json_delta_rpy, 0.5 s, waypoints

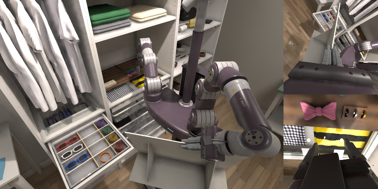R -193 -635 139, -1 -2 -100, -96 -27 2, 86. L 327 284 462, 23 -72 -65, -70 -59 40, 7. Base. Camera 642 460 959, -47 -62 -63, -78 62 -4

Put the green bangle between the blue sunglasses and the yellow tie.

{"right": {"position": {"x": 1.4, "y": 1.5, "z": 1.1}, "rotation": {"roll": -0.1, "pitch": 0.1, "yaw": 0.0}}, "left": {"position": {"x": 1.7, "y": 2.0, "z": -0.2}, "rotation": {"roll": -0.3, "pitch": 0.2, "yaw": 0.0}, "grip": 0.00}, "base": {"forward": -42.1, "left": -47.6, "turn_left": 0.1}}
